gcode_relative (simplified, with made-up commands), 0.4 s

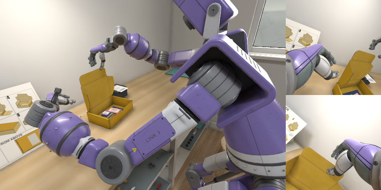R 673 -19 296, 30 3 -95, 95 11 30, 40, tips 15 19 125, 21 74 125, 4 75 125, -13 75 122. L 654 201 197, 9 -87 -49, -99 0 -17, 26, tips 15 -27 124, 21 -67 126, 4 -67 125, -12 -68 122. Base. Camera 55 566 516, 44 -77 -45, -88 -48 -4

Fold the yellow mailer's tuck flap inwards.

T1 G91 G1 X8.6 Y2.0 Z-16.5 A-0.1 B0.7 C-0.5 S40.0
T2 G91 G1 X0.0 Y0.0 Z0.0 A0.0 B0.0 C0.0 S25.6
